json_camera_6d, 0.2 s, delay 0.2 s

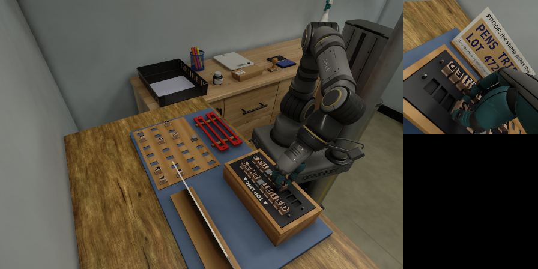R 195 117 552, 1 72 70, -90 30 -30, 1, tips 18 26 104, 18 51 105, 5 28 69. Base. Camera 550, -1 -76 -65
{"arm": {"position": [0.195, 0.117, 0.552], "rotation": [0.426, 0.629, -0.650, -0.905, 0.301, -0.302], "gripper": 0.001, "thumb": [0.018, 0.026, 0.104], "index": [0.018, 0.051, 0.105], "middle": [0.005, 0.028, 0.069]}, "base": [0.000, 0.000, 0.000]}

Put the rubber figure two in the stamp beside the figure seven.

{"arm": {"position": [0.194, 0.118, 0.554], "rotation": [0.427, 0.596, -0.680, -0.903, 0.317, -0.289], "gripper": 0.000, "thumb": [0.018, 0.031, 0.103], "index": [0.018, 0.045, 0.103], "middle": [0.005, 0.028, 0.069]}, "base": [0.000, 0.000, 0.000]}
